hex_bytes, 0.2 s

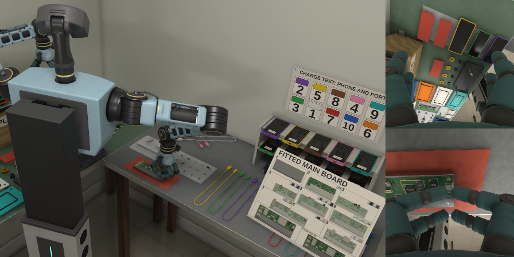R -44 1111 1350, -5 100 -7, 81 0 -59, 3, tips 19 -10 109, 19 10 110, -19 10 109, -19 -10 109. L -595 805 1637, 0 100 0, 97 0 -25, 112, tips 19 66 131, 19 -66 131, -19 -66 131, -19 66 131. Base. Camera 1982, 4 53 84, 100 -7 0

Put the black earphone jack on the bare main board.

85481B7DC81A7FB95FF90800800800800800800800800800800800800800800800800800800000800800800800800800800800800800800800800800800
